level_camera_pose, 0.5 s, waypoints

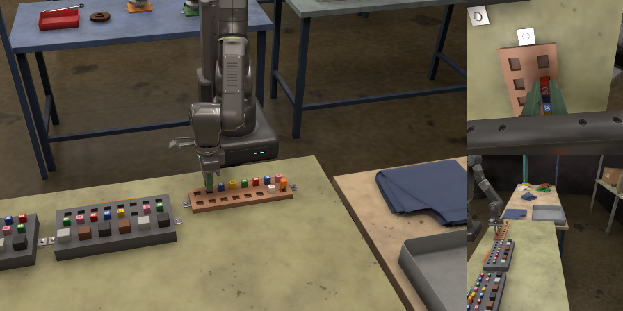R -70 929 1106, 0 100 1, -22 -1 98, 12. Base. Camera 971, 0 60 80, 100 0 0
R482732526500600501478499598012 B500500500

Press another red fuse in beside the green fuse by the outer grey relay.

R472721523500600500478500598000
